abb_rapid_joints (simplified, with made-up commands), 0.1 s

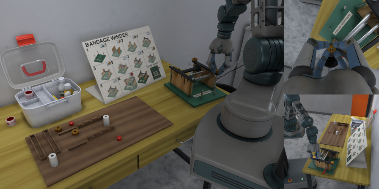R joints 91 -37 19 118 0 42 -17, 255 -442 132, 0 0 -100, 80 -61 0, 22, tips 0 -20 156, 20 0 157, 0 20 156, -20 0 157. Torso joints 582. Base. Camera 32 637 624, 44 -73 -52, -86 -52 0
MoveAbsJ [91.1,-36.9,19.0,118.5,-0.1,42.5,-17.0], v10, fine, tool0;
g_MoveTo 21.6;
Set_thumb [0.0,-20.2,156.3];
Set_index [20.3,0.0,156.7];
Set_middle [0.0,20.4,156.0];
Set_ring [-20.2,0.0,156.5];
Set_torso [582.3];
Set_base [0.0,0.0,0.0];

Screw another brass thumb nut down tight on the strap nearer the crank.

MoveAbsJ [86.9,-31.0,17.7,120.2,0.0,42.0,9.5], v300, fine, tool0;
g_MoveTo 7.1;
Set_thumb [0.0,-9.2,150.9];
Set_index [0.9,0.0,146.1];
Set_middle [0.0,3.9,147.4];
Set_ring [-1.7,0.0,147.0];
Set_base [0.1,0.0,0.0];
